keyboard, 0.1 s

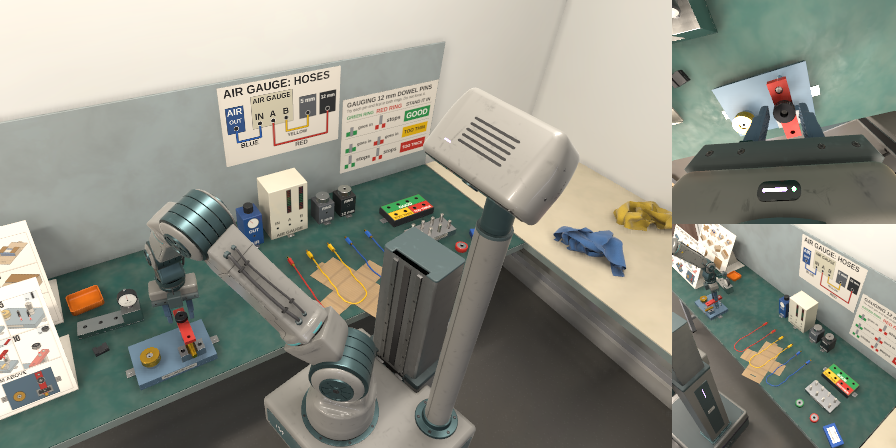R -372 991 827, 0 100 0, 95 0 32, 42. Base. Camera 1908, 2 63 77, 100 -3 0

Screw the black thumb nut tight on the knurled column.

> q11
